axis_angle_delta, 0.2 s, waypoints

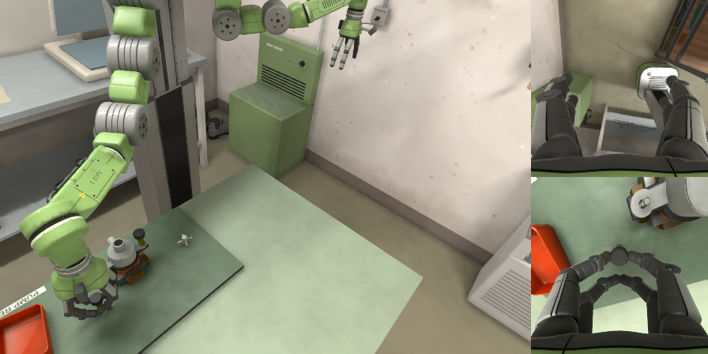R 334 -648 62, -1 0 -100, 54 84 0, 20, tips 19 -18 147, 18 18 147, -18 6 142, -18 -6 143. L 418 473 287, 0 0 -100, 0 -100 0, 126, tips 18 74 147, 18 -74 147, -18 -74 147, -18 74 147. Base. Camera 775 -781 745, -35 67 -65, 85 52 8

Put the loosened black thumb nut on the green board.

right position: 0.0 0.0 -0.3; rotation: -0.82 -0.58 -0.03 0.1; gripper: 0.5; thumb: 0.0 1.6 -0.7; index: 0.0 -2.0 -0.9; middle: 0.0 -0.8 -0.4; ring: 0.0 0.9 -0.4
left position: 0.0 0.0 0.0
base: 0.0 0.0 0.0
